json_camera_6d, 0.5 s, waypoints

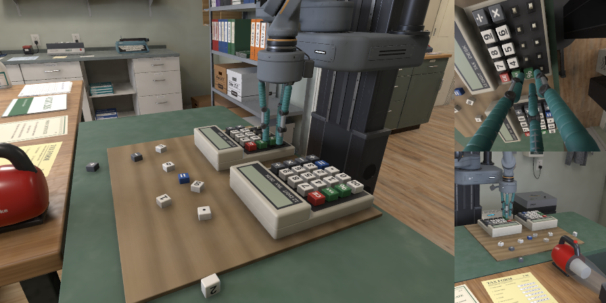R 117 -39 685, 0 90 43, 59 -34 73, 27. Camera 328, 0 -90 -43
{"arm": {"position": [0.117, -0.039, 0.685], "rotation": [-0.808, -0.250, 0.534, 0.590, -0.344, 0.731], "gripper": 0.027}}

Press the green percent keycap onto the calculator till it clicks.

{"arm": {"position": [0.117, -0.039, 0.685], "rotation": [-0.813, -0.247, 0.528, 0.583, -0.346, 0.735], "gripper": 0.042}}
